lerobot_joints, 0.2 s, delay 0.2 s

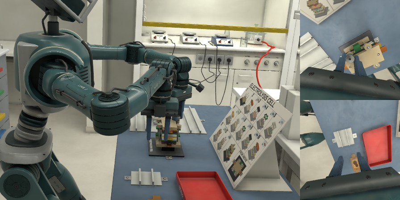R joints 83 66 -74 127 94 -99 -22, 356 -258 171, 0 0 -100, 99 -13 0, 42. L joints 87 20 -87 84 -94 92 -166, 498 55 123, 0 0 -100, -77 -64 0, 25. Torso joints 387. Base. Camera 128 -1343 619, 17 94 -29, 99 -16 5
{"right_j1.pos": 82.7, "right_j2.pos": 66.3, "right_j3.pos": -73.9, "right_j4.pos": 126.5, "right_j5.pos": 93.5, "right_j6.pos": -99.4, "right_j7.pos": -22.2, "right_grip.pos": 38, "left_j1.pos": 86.5, "left_j2.pos": 19.9, "left_j3.pos": -86.9, "left_j4.pos": 84.0, "left_j5.pos": -93.6, "left_j6.pos": 91.7, "left_j7.pos": -166.1, "left_grip.pos": 22, "t1.pos": 386.5, "forward.pos": 0.0, "left.pos": 0.0, "turn_left.pos": 0.0}

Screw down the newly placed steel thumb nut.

{"right_j1.pos": 82.7, "right_j2.pos": 66.3, "right_j3.pos": -73.9, "right_j4.pos": 126.5, "right_j5.pos": 93.5, "right_j6.pos": -99.4, "right_j7.pos": -22.2, "right_grip.pos": 38, "left_j1.pos": 86.5, "left_j2.pos": 19.9, "left_j3.pos": -86.9, "left_j4.pos": 83.8, "left_j5.pos": -93.6, "left_j6.pos": 91.6, "left_j7.pos": -166.6, "left_grip.pos": 38, "t1.pos": 386.5, "forward.pos": 0.0, "left.pos": -0.1, "turn_left.pos": 0.0}
